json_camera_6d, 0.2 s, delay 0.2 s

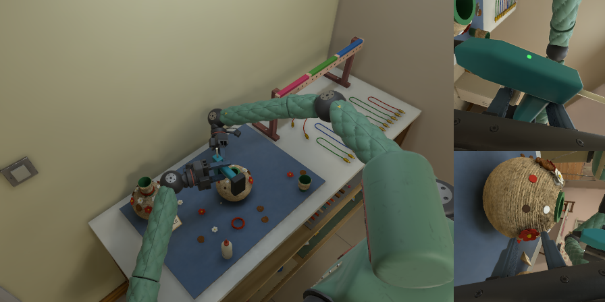R -24 55 1517, 9 96 -25, 30 -26 -92, 36. L 3 67 1302, 96 -22 15, -7 -76 -65, 48. Base. Camera 2083, -4 -66 -75
{"right": {"position": [-0.024, 0.055, 1.517], "rotation": [0.951, -0.005, 0.309, 0.297, -0.263, -0.918], "gripper": 0.036}, "left": {"position": [0.003, 0.067, 1.302], "rotation": [-0.261, -0.614, 0.745, -0.074, -0.757, -0.650], "gripper": 0.048}, "base": [0.000, 0.000, 0.000]}

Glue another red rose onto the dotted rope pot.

{"right": {"position": [-0.048, 0.043, 1.515], "rotation": [0.948, -0.009, 0.318, 0.310, -0.195, -0.930], "gripper": 0.036}, "left": {"position": [0.003, 0.067, 1.302], "rotation": [-0.261, -0.613, 0.746, -0.076, -0.757, -0.649], "gripper": 0.047}, "base": [0.000, 0.000, 0.000]}
